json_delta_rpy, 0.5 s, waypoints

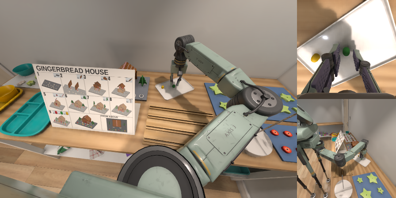R 773 -39 889, 0 -1 -100, 12 -99 1, 28. Base. Head 13 50. Camera 231 17 1341, 63 14 -77, 22 -98 0

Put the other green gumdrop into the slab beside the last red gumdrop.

{"arm": {"position": {"x": -0.2, "y": -0.1, "z": -10.4}}, "base": {"forward": 0.0, "left": 0.1, "turn_left": 0.0}}
